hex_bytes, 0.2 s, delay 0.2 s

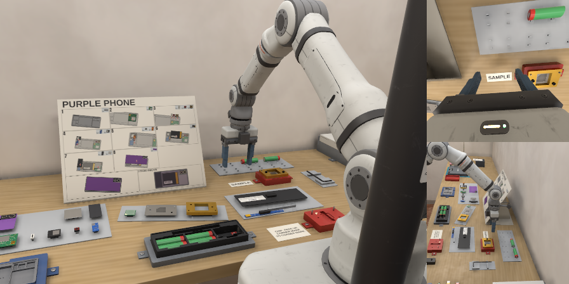R 99 437 1105, -1 100 -1, 93 1 36, 78. Camera 1299, 1 32 95, 100 -5 0

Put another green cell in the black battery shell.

9BC9A68108008008004AE
